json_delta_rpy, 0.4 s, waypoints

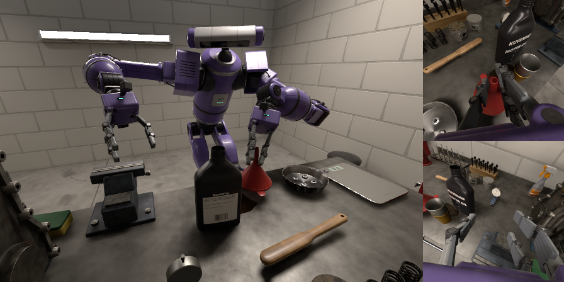R 577 -438 209, 79 21 -57, 26 -97 0, 81. L 616 -88 131, 52 -48 -71, -50 -84 20, 22. Camera 1080 -394 397, -88 30 -36, 33 94 -1

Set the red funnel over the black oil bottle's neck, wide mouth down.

{"right": {"position": {"x": 0.0, "y": 0.0, "z": -0.1}}, "left": {"position": {"x": 50.4, "y": -25.7, "z": 152.2}, "rotation": {"roll": 0.1, "pitch": -0.2, "yaw": -3.1}, "grip": 0.10}}
